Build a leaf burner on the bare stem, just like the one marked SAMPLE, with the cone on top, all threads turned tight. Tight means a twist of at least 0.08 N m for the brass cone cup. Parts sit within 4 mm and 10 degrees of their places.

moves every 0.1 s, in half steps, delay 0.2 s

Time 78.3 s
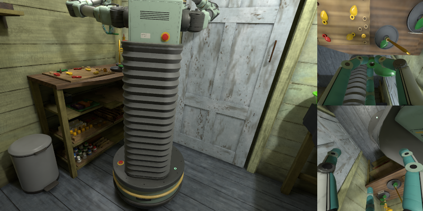C523 R534487557500600500400500508142t500418647i571541647m429541647e593454584 L402497613501600499506501600020t500521646i511494647m482490646e362465559

L548490598503558499500
L544494591502540501500
L536496573502522501500
L522496543
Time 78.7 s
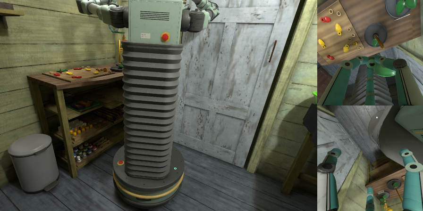C523 R534487557500600500400500508142t500418647i571541647m429541647e593454584 L410495630500600499546501589020t500521646i511494647m482490646e373458572

L511498517
hold
hold
hold
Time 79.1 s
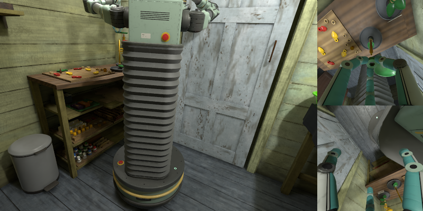C523 R535487558500600500400500508142t500418647i571541647m429541647e593454584 L414495638500600499551501586020t500521646i511494647m482490646e380456580

L502512497
L502528494501500498500
L502542494
L502548494
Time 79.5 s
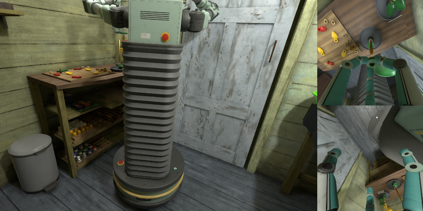C523 R534487557500600500400500508142t500418647i571541647m429541647e593454584 L413497638500600500551500586020t500521646i511494647m482490646e380457579

L502550497
L502552497
L501550498
L502552497
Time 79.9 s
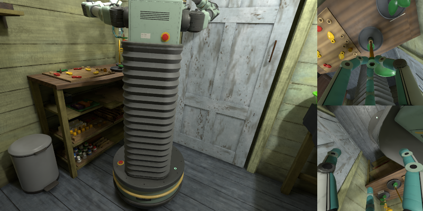C523 R534487557500600500400500508142t500418647i571541647m429541647e593454584 L413506638501600500551500586020t500521646i511494647m482490646e378463579

L502550497
L502550497
L501544498
L502538497
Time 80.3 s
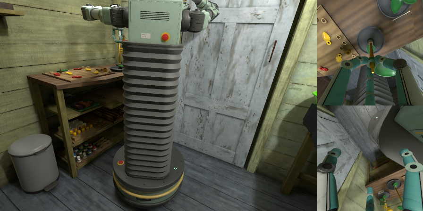C523 R535487557500600500400500508142t500418647i571541647m429541647e593454584 L413516638501600500551500586020t500521646i511494647m482490646e376469579

L502526497
L502518497
L501512498
L501510498
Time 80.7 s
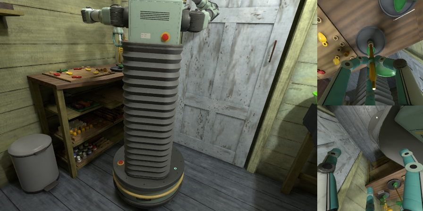C523 R534487557500600500400500508142t500418647i571541647m429541647e593454584 L413523638501600500551500586020t500521646i511494647m482490646e376473578

L502508497
L502508497
L502508497
L501508498
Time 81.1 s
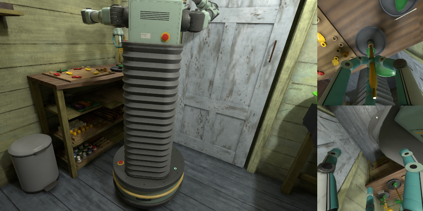C523 R534487557500600500400500508142t500418647i571541647m429541647e593454584 L414526638501600500551500586020t500521646i511494647m482490646e376475578

hold
hold
L502498497
hold
